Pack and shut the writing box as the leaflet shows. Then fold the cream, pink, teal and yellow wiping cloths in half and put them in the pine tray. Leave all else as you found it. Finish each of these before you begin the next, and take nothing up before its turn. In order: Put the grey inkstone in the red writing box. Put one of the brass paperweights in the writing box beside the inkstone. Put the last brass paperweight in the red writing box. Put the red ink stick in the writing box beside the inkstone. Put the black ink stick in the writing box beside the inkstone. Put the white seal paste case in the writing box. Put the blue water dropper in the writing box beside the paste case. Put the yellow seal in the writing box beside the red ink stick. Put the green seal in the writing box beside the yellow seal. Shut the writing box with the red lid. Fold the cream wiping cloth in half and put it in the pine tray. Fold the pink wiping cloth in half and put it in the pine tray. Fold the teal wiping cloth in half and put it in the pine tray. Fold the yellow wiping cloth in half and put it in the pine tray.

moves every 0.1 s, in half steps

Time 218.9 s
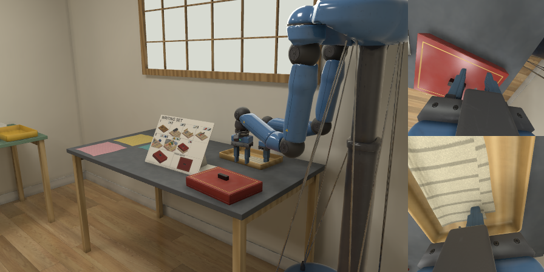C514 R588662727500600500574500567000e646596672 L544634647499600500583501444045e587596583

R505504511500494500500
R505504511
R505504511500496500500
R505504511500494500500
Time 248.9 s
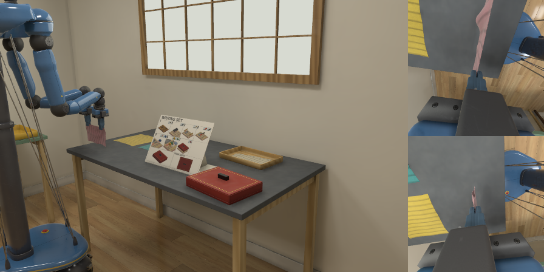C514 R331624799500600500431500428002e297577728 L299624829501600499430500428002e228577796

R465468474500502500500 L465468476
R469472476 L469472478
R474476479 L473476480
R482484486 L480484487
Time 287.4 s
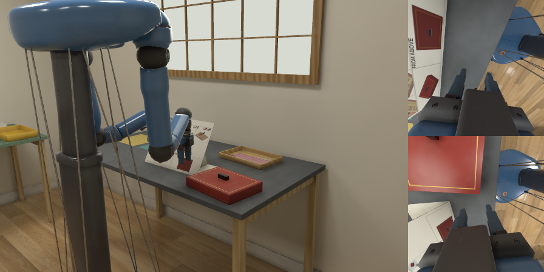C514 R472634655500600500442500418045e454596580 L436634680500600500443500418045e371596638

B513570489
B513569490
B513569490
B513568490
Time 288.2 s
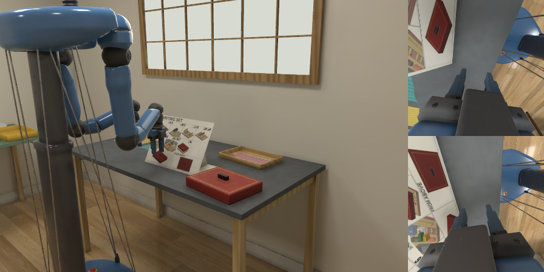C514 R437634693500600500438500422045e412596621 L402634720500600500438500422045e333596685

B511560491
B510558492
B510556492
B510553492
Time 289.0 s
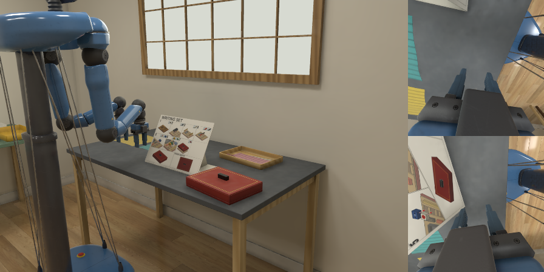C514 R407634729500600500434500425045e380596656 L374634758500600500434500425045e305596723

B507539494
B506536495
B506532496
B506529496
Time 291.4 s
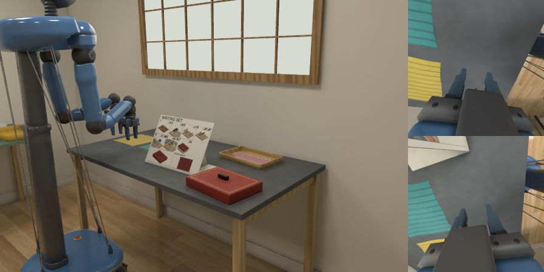C514 R386634771500600500428500431045e354596699 L356634803500600500428500430045e284596773

B511518493
hold
hold
hold
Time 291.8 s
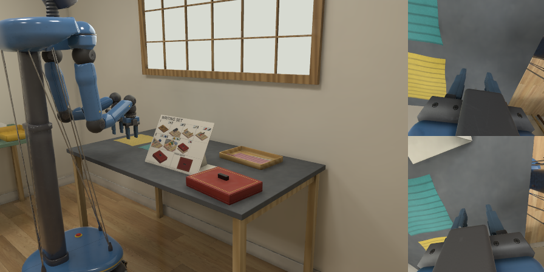C514 R386634774500600500427500431045e353596704 L356634806500600500427500431045e284596778

hold
hold
hold
hold
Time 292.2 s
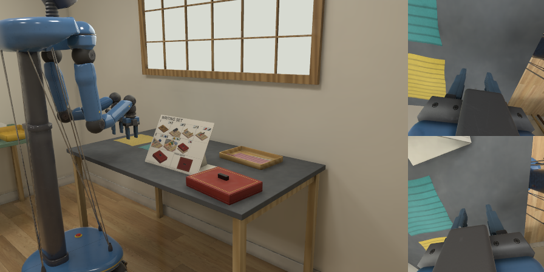C514 R386634774500600500427500431045e353596704 L356634806500600500427500431045e284596778

hold
hold
hold
R508496506 L507498505
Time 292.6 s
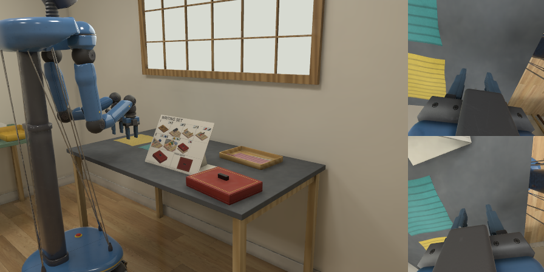C514 R386634774500600500427500431045e353596704 L356634805500600501427500431045e284596778

R517492515 L517496515
R533488525 L533490525
R549484535500498500500 L547484532
R561480540 L560478539500498500500
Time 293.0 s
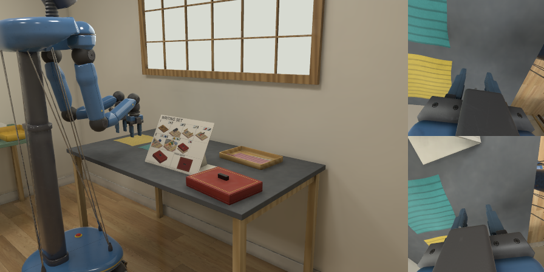C514 R393632779500600500428500431045e357595711 L363632811500600500427500431045e292595781

R568476545500498500500 L567476544
R572476547 L569476547500498500500
R572476547500498500500 L569476547500498500500
R572476547 L569476544
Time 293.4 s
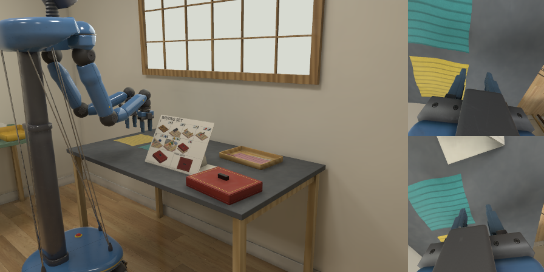C514 R407627788499600500428500430045e368590724 L376627819500600500428500430045e308589789

R572478547500498497500 L571478543500498500500
R575480545500498497500 L573480541
R577482543 L574482540502498499500
R577484540500498500500 L576484539502498499500
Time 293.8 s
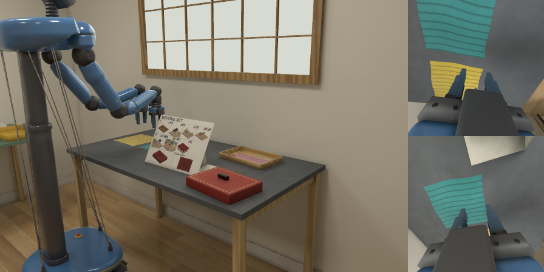C514 R425622799500600500429500429045e379581737 L394622830499600500429499429045e324580797

R577488538 L576486536500498497500
R571490533502498499500 L569490531500498497500
R561492528502498499500 L559492524
R544494519 L542494517500498500500
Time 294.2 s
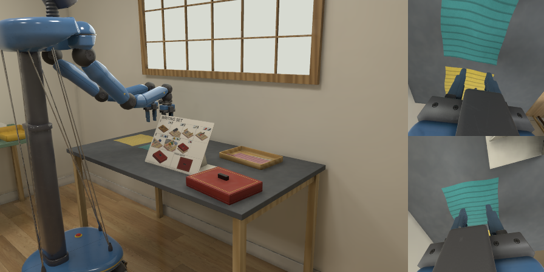C514 R441620807500600500431500428045e390570745 L409620837500600500430500428045e337566803

R524494511 L526496510
R508496504
L500498500
hold
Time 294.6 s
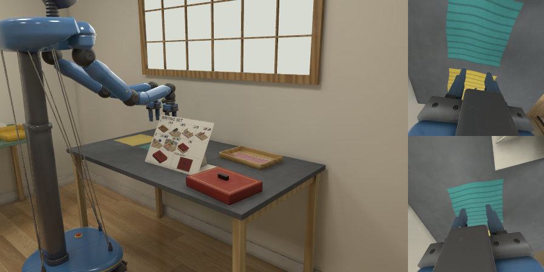C514 R445620808500600500431500428045e393567747 L413620838499600500431499428045e340562805

L500498500
hold
hold
R500500500
hold
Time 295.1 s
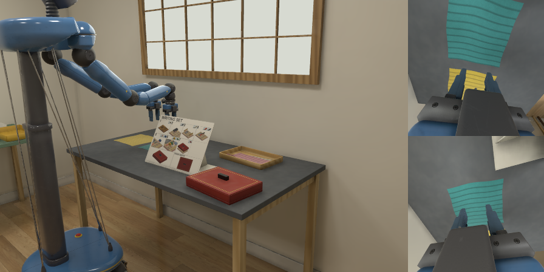C514 R444620808500600500431500428045e393567747 L413620839500600500431500428045e340562805

L498500501
hold
hold
hold
R500502500 L500502500
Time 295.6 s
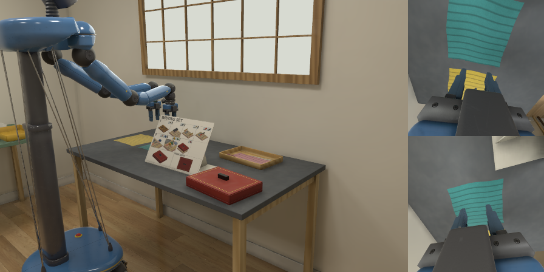C514 R444620808500600500431500428045e393567747 L413620839500600500431500428045e340562805

R500512500e500512500 L500510500e499514498
R500524500e500526500 L500524500e499530498
R499536498e500538500 L500536500e499540498
R500544500e500542500 L500546500e499542498
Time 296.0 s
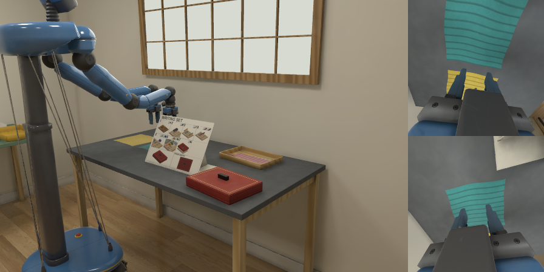C514 R444626808500600500431500428045e393572747 L413626839500600500431500428045e340567805

R500552500e500542500 L500552500e499544498
R500550500e500542500 L500548500e499544498
R500546500e500542500 L500544500e499544498
R500542500e500542500 L499542498e499544498
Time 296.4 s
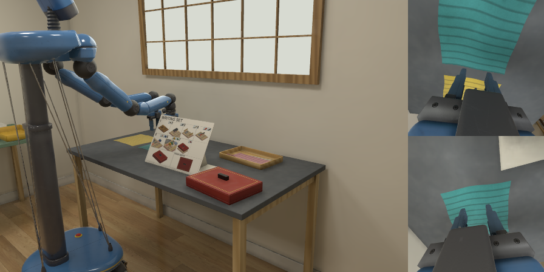C514 R445638808500600500431500428045e393582747 L413638839500600500431500428045e340577805

R499538498e500542500 L499540498e499544498
R499538498e500542500 L500538500e499542498
R500540500e500542500 L500540500e500542500
R500542500e500542500 L500542500e500542500
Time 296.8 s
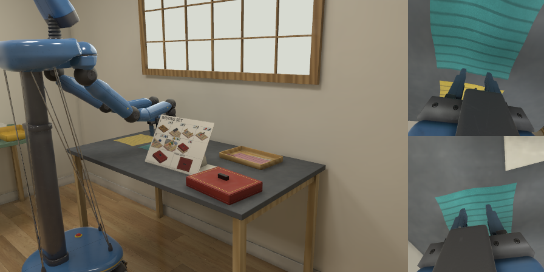C514 R444647808500600500431500428045e393591747 L413647839500600500431500428045e340586805

R500542500e500542500 L500542500e499544498
R500542500e500542500 L500542500e499544498
R500538500e500542500 L500538500e499544498
R498530501e500542500 L500530500e499544498
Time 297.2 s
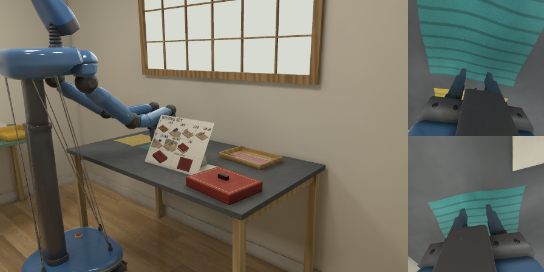C514 R445655808500600500431500428045e393601747 L413655839500600500431500428045e340596805

R497518500e500530500 L500518500e499532498
R499506498
hold
hold
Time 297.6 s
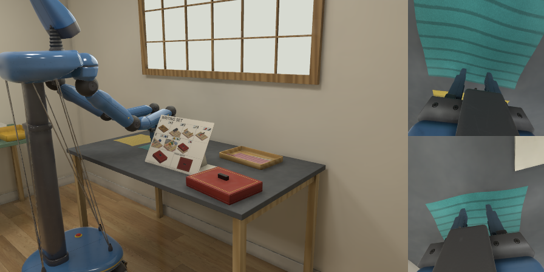C514 R444657808500600500431500428045e393605747 L413657839500600500431500428045e341599805

hold
hold
R500504500 L500506500
R500510500 L500510500
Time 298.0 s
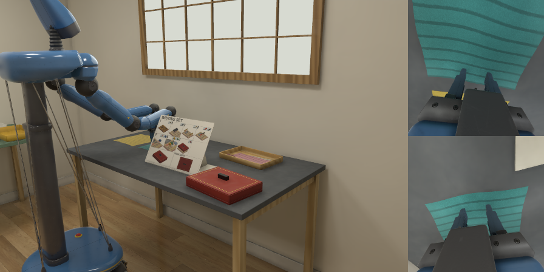C514 R445658808500600500431500428045e393605747 L413658839500600500431500428045e341599805

R500516503 L500514500
R500518503 L500518500502500499500
R500516503 L500518500
R501512502 L500512500
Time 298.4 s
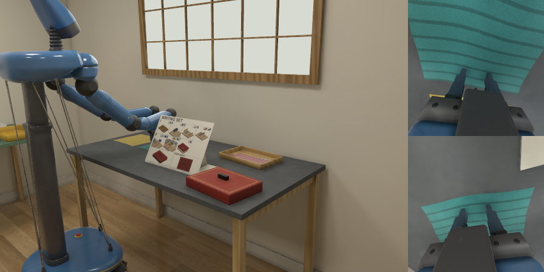C514 R444662809500600500431500428045e393604748 L413662839500600500431500428045e340600805

hold
R500500500 L498502501
hold
L500500500
hold
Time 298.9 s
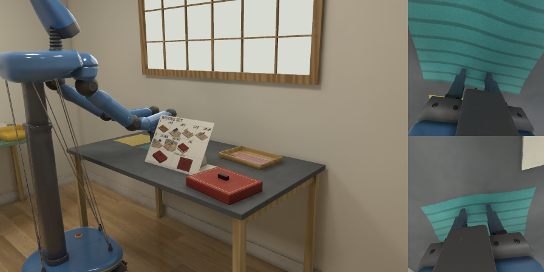C514 R445662809500600500431500428045e393604748 L413662839500600500431500428045e340600805

hold
hold
R499502498 L499500498
R499504498 L499504498
L500508500
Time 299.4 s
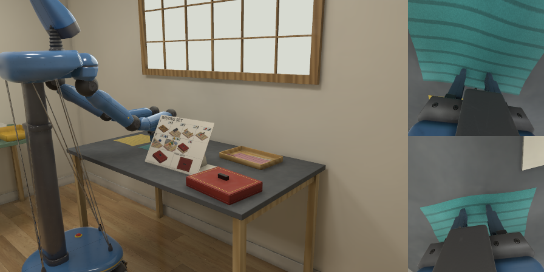C514 R445663809500600500431500428045e393604748 L413663839500600500431500428045e340600805

R500502500 L500508500
R500504500 L500508500
hold
R501504502
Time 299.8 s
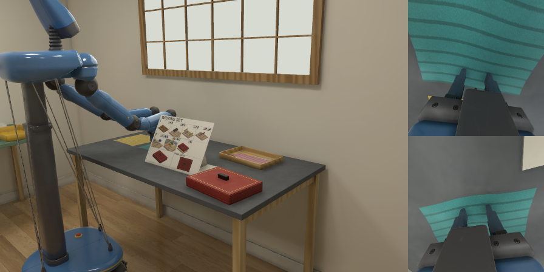C514 R444663809500600500431500428045e393604748 L413663839500600500431500428045e341599805

R501506502
hold
hold
R501506502500500500495 L500508500500500500494
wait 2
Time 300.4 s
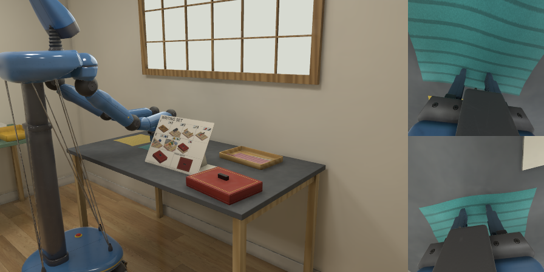C514 R444663809500600500431500428041e393604748 L413663839500600500431500428042e341599805

hold
hold
R500508500 L501510502
R500508500500500500494 L501510502500500500495
L501508502
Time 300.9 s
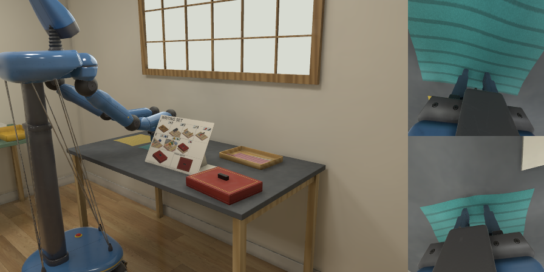C514 R444663808500600500431500428035e393604748 L413663839500600500431500428035e341599805

hold
R503506503
R501506502500500500494 L500508500500500500494
hold
R501508502
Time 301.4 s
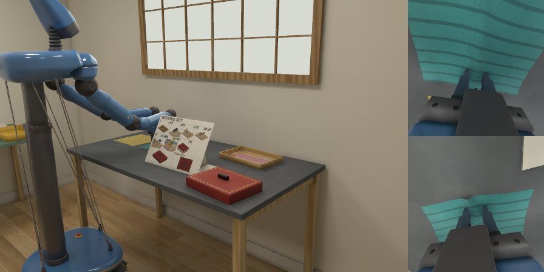C514 R444663809500600500431500428030e393604748 L413663839500600500431500428030e341599805

hold
R501508502501498502495 L500510503500500500494
R501506502
R501508502500500500500
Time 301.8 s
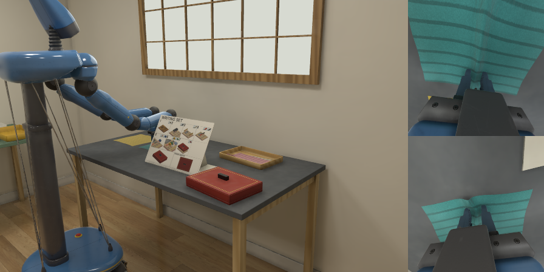C514 R444663809500600500431500427025e393604748 L413663839500600500431500428025e341599805

L500508503
hold
hold
L501510502
hold
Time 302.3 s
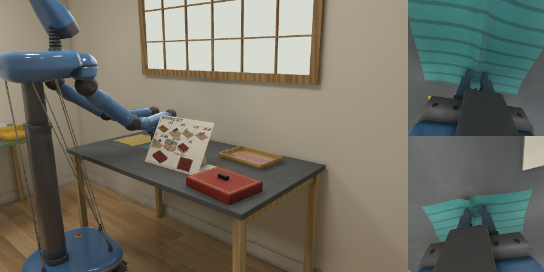C514 R444663809500600500431500428026e393604748 L413663839500600500431500428025e341599805

hold
R501508502500500500494 L500510503500500500494
L500508503
hold
hold
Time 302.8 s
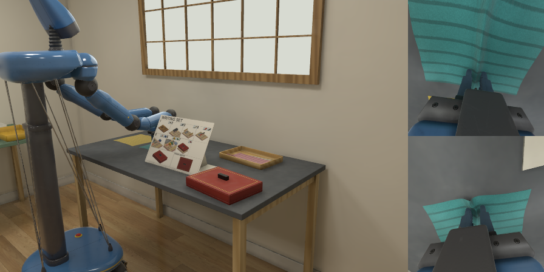C514 R444663809500600500431500428020e393604748 L413663839500600500431500428019e341599805

hold
R501506502
R501506502500500500494 L500508500500500500495
hold
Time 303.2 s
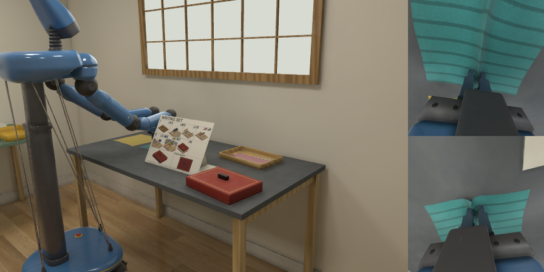C514 R444663809500600500431500427015e393604748 L413663839501600501431501428015e341599805

hold
hold
R500506500500500500495 L498508501500500500494
hold
hold
